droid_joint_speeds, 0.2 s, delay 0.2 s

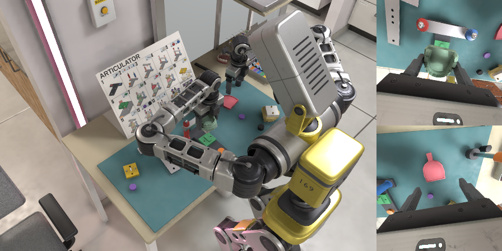R joints 95 47 -100 99 -88 83 42, 462 -214 115, 0 0 -100, 17 -99 0, 94. L joints 89 25 -85 110 90 -94 82, 372 44 150, 0 0 -100, -6 -100 0, 71. Torso joints 388. Base. Camera -203 657 1138, 48 -43 -77, -67 -74 -1

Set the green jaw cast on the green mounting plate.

[0.00, 0.00, 0.00, 0.00, 0.00, 0.00, 0.00, 0.15, -0.02, -0.02, -0.02, -0.04, -0.01, 0.01, 0.02, 0.44, 0.000, 0.000, 0.000, 0.00]
